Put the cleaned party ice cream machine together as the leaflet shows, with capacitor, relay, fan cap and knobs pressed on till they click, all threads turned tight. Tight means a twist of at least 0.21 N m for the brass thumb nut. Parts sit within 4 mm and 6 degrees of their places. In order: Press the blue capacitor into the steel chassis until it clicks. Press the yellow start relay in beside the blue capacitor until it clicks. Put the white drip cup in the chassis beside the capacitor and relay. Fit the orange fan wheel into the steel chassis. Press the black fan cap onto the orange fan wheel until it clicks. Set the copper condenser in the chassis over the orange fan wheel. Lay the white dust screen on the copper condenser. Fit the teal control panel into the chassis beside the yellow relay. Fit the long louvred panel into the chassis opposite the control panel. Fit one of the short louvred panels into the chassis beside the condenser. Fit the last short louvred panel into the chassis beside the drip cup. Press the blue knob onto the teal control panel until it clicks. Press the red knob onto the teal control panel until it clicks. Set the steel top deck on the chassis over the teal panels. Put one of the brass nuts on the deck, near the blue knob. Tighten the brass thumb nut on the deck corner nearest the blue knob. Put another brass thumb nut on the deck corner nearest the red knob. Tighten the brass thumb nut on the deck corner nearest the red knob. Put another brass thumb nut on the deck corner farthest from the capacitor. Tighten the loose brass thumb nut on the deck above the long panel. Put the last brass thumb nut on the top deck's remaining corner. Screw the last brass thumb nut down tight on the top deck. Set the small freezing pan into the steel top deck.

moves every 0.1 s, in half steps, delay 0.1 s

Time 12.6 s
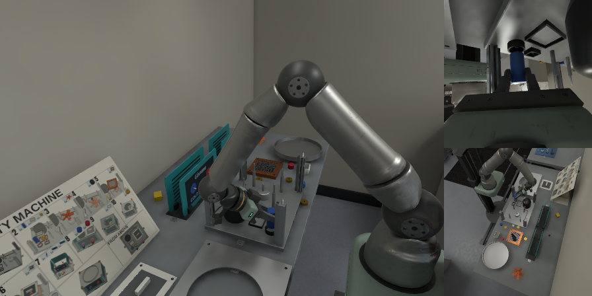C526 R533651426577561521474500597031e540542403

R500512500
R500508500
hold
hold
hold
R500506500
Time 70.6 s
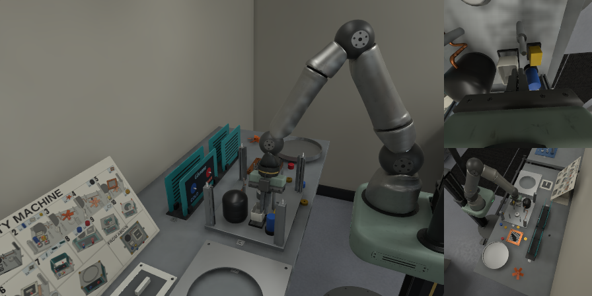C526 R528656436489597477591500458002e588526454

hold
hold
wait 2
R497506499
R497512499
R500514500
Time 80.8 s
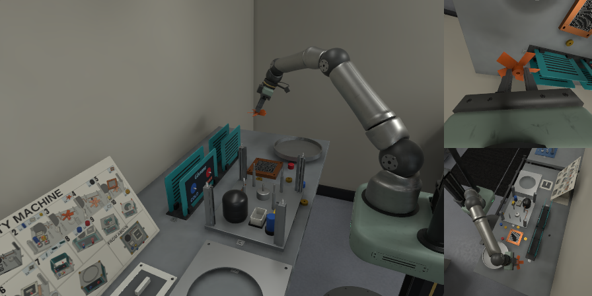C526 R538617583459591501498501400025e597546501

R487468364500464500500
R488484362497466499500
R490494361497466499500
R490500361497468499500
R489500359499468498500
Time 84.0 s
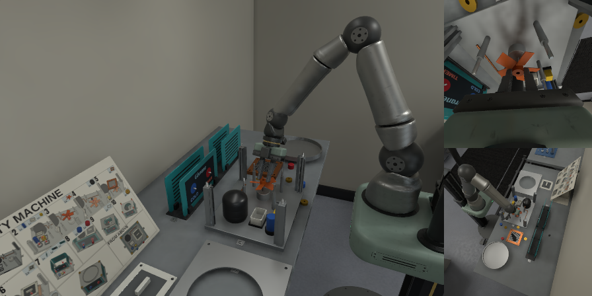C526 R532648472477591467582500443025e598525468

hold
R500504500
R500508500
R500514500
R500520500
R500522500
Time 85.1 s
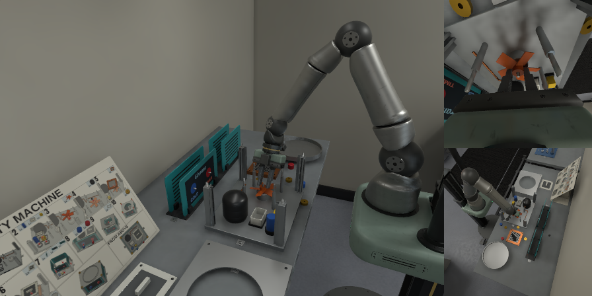C526 R532655472477591467582500443025e595528471

R500502500500500500512
hold
hold
hold
R500498500
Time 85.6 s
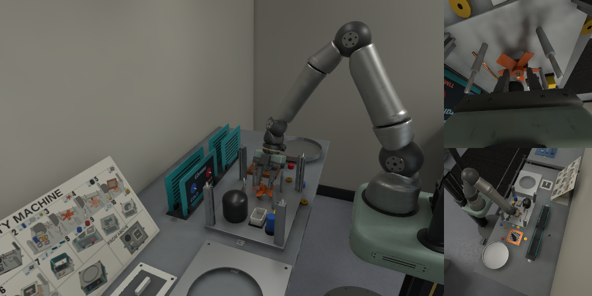C526 R532655472477591467582500443037e594528472

R500492500
R500484500
R500482500
R500484500
R500490500
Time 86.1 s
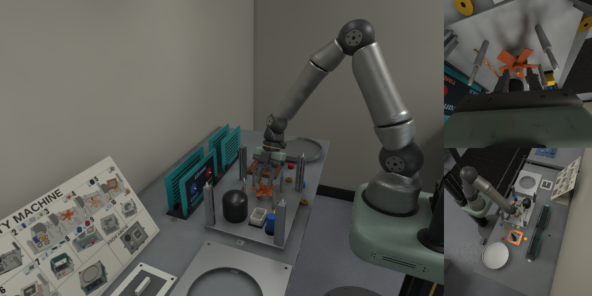C526 R532652472477591467582500443037e596527470

hold
hold
R500486500500502500495
R498464501500504500500
R496434505502510499500
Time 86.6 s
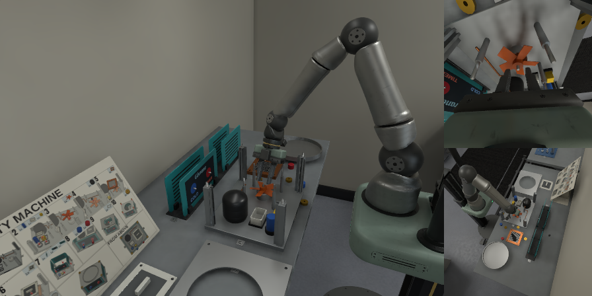C526 R532649472476591467581500442032e597526468

R486412512502518499500
R462404531503526496500
R438414553504532495500
R417444569504534495500
R405472577503534496500
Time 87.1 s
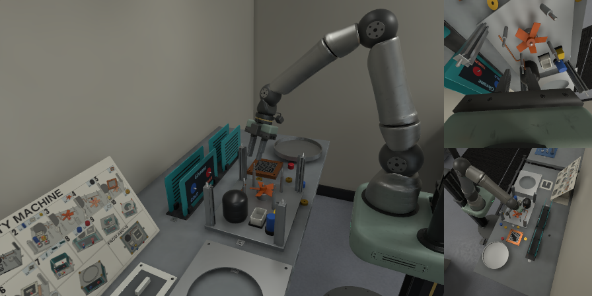C526 R521626481472593476566500425032e604521459

R397492584502534495500
R398500585504534495500
R397502584504534495500
R397502584503534496500
R398504585503532496500
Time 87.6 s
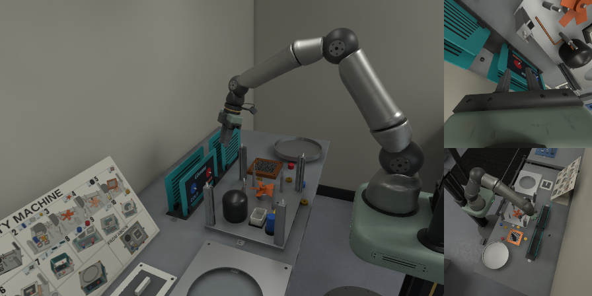C526 R493623503471595488538499408032e584532468

R400504585503532496500e417588539
R407512576503532496500e421596539
R416518572501530497500
R427534559501528497500
R442560549501528497500
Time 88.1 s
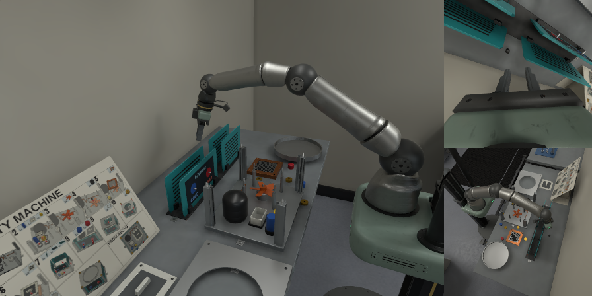C526 R467626524474596497509499400032e561557478

R453578540501526497500
R469592528501524497500
R484602513501520497500
R495584503501512497500
R499562503499506498500
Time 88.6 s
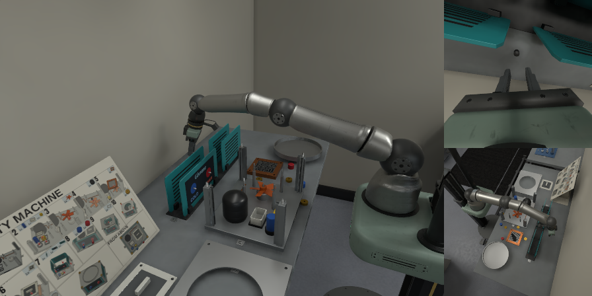C526 R458651531478597503487500401032e549589483

R499536503
R501520502
R500510500
R500502500
hold
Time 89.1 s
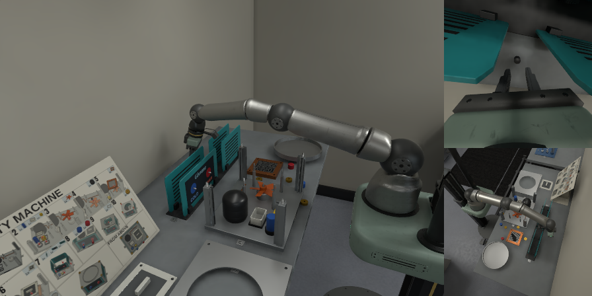C526 R458657532478597503485499401032e548591484

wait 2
R500506500
R501516502502502499500
R501530502
R500540500
R500542500501500502500
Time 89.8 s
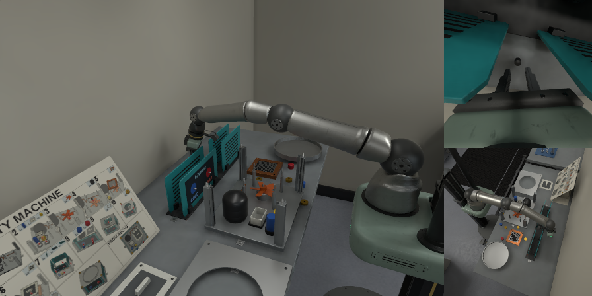C526 R458662532478598504485500401032e548593484

R500536500
R500524500
R498518501
R500508500
hold
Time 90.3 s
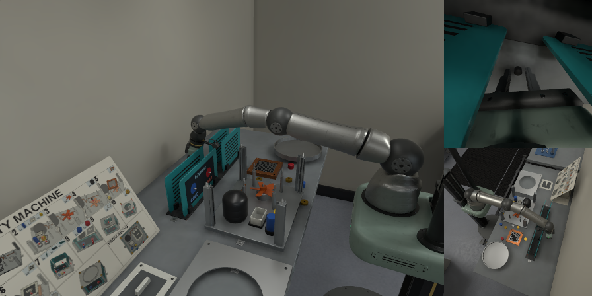C526 R458669532477597504485501401032e547595484

hold
hold
R500502500500500500468
hold
hold
hold
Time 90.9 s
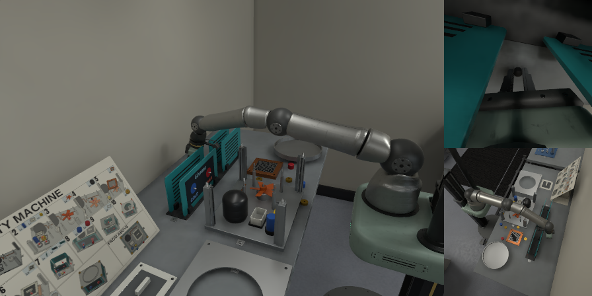C526 R458669532477597504485501401017e547595484

hold
hold
R500484500
R500464500
R502444499
R502428499
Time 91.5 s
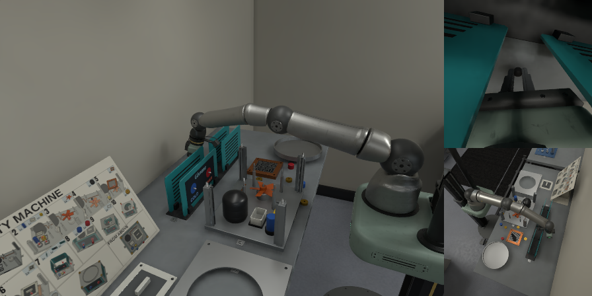C526 R458662532477597504485501401017e548591483

R506408494
R512394489499496498500
R525386475499482498500
R539386463500468500500
R559394449500458500500
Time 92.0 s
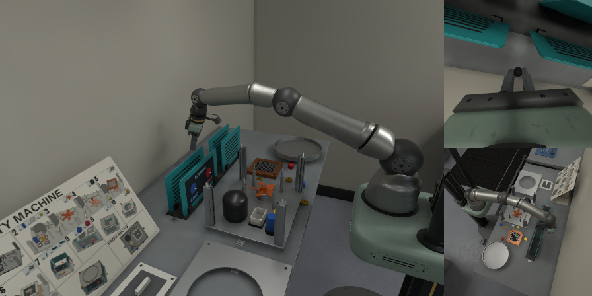C526 R464633527477597501498501400017e554569479

R573410437497452499500
R585432426497448499500
R595452418499448498500
R600472415499450498500
R602488415499452498500
